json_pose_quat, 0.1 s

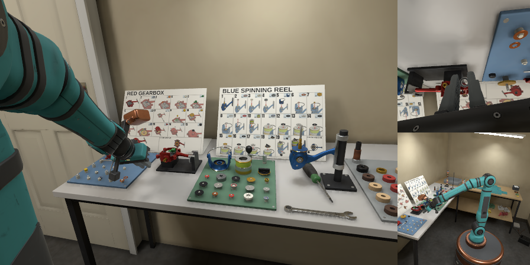R 640 224 58, 68 -3 -73, -10 99 -14, 14. Base. Camera -18 -216 430, 89 31 -33, 31 -95 -7
{"arm": {"position": [0.640, 0.224, 0.058], "rotation": [0.365, -0.072, 0.927, -0.047], "gripper": 0.014}, "base": [0.000, 0.000, 0.000]}

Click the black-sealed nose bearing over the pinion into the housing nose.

{"arm": {"position": [0.645, 0.186, 0.054], "rotation": [0.444, -0.046, 0.895, -0.028], "gripper": 0.010}}
